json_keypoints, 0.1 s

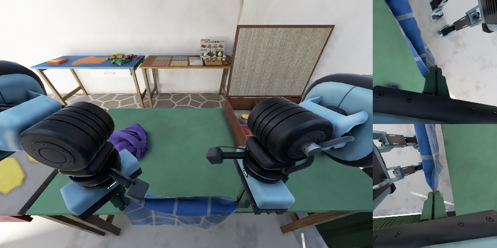R 267 -133 1053, -13 1 -99, 99 1 -13, 2. L 264 148 1051, -9 0 -100, -78 63 8, 2. Base. Head 0 41. Camera 168 0 1379, 75 0 -66, 0 -100 0
{"right": {"points": [283.1, -133.9, 1172.1, 256.3, -133.0, 1054.6, 278.2, -132.9, 1051.7]}, "left": {"points": [275.7, 147.3, 1170.1, 255.8, 154.4, 1051.5, 272.8, 140.7, 1049.8]}, "base": [0.0, 0.0, 0.000], "head": [-0.001, 0.722]}

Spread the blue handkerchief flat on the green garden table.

{"right": {"points": [282.2, -134.8, 1163.0, 255.8, -134.0, 1045.5, 276.7, -133.9, 1042.7]}, "left": {"points": [274.8, 145.9, 1161.1, 252.9, 152.6, 1042.7, 273.7, 140.5, 1040.6]}, "head": [-0.001, 0.724]}
